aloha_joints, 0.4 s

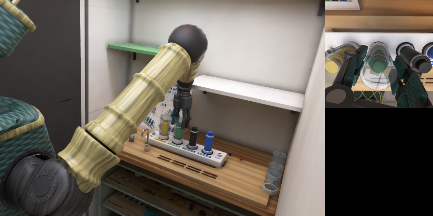R joints 137 18 21 83 -32 -61 41, 857 -241 982, 1 0 -100, -36 -93 0, 54. Torso joints 523. Base. Camera -314 -626 1479, 87 36 -33, 41 -91 9
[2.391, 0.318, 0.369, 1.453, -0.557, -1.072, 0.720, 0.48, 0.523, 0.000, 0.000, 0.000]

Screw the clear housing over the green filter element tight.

[2.434, 0.173, 0.176, 1.451, -0.292, -1.011, 1.508, 0.39, 0.522, 0.000, 0.000, 0.000]
